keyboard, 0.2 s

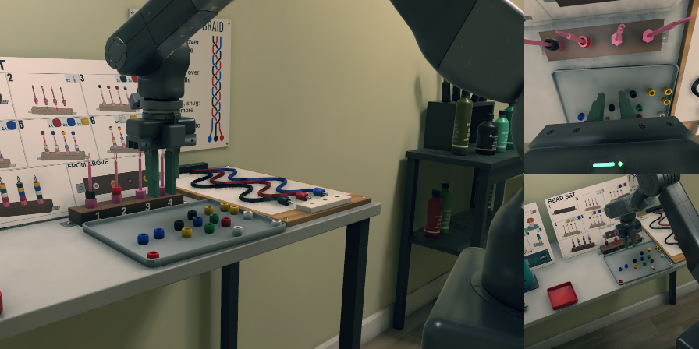R -165 209 860, 0 100 0, 70 0 71, 25. Camera 272, 1 20 98, 100 -3 0

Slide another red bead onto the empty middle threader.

> d46 f5 s8
